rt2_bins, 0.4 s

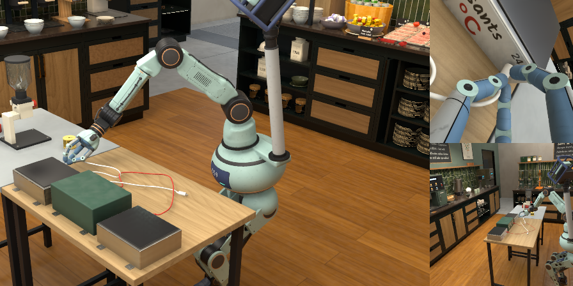R 650 -124 849, 79 23 -57, 48 -80 35, 8, tips 0 1 145, 18 10 146, -10 11 147. Base. Camera 1229 1796 1796, -50 -77 -40, -85 53 4

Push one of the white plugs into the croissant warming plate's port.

0 134 129 129 128 128 128 245 128 128 128 128 128 128 128 128 128 128 128 128
